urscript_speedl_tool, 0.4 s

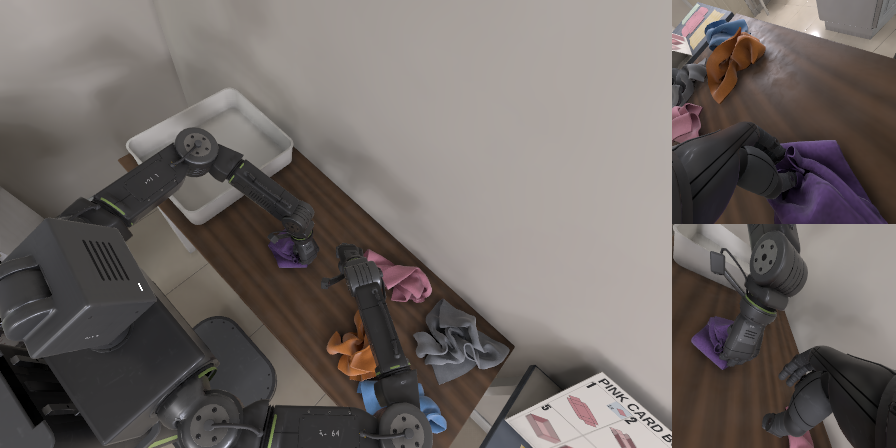R 126 881 325, 0 100 0, -8 0 100, 44, tips 12 11 104, 18 68 105, 3 68 105, -11 68 102, -23 70 92. L 8 1003 396, -25 93 28, -62 -37 69, 6, tips 13 -31 104, 18 -49 105, 3 -50 105, -10 -49 102, -23 -50 92. Base. Camera 1828, 11 89 45, 99 -13 0

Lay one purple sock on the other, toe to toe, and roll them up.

speedl(in_tool([0.000, 0.000, 0.000, 0.00, 0.00, 0.00]), a=5) # right
rq_move(114) # right
set_thumb([0.000, 0.000, 0.000]) # right
set_index([0.000, 0.000, 0.000]) # right
set_middle([0.000, 0.000, 0.000]) # right
set_ring([0.000, 0.000, 0.000]) # right
set_little([0.000, 0.000, 0.000]) # right
speedl(in_tool([0.001, -0.002, -0.001, 0.00, 0.00, 0.00]), a=5) # left
rq_move(192) # left
set_thumb([-0.001, 0.011, 0.000]) # left
set_index([-0.001, -0.014, -0.002]) # left
set_middle([0.000, -0.007, -0.002]) # left
set_ring([0.000, -0.010, 0.000]) # left
set_little([0.000, -0.012, 0.000]) # left
set_base([0.000, 0.000, 0.000])
